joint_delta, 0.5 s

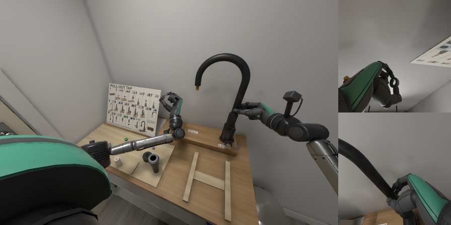R joints 44 19 -32 92 46 -43 66, 628 23 1034, 15 90 -40, 99 -16 2, 19, tips 23 31 123, 23 66 125, 6 64 125, -10 43 56, -22 42 51. L joints 34 44 -49 96 -76 -82 -18, 547 364 1078, 6 73 69, -100 9 -1, 13, tips 17 -27 107, 17 -66 108, 7 -45 63, -10 -42 56, -22 -41 51. Torso joints 271. Base. Head 32 31. Camera 119 48 1341, 67 46 -59, 53 -84 -5

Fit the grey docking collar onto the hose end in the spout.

R502498500498499498503485t504535483i498481494m499483493r500500500l500500500 L620443357332282581394487t500491496i502511495m500500500r499500500l500500500 B500500500
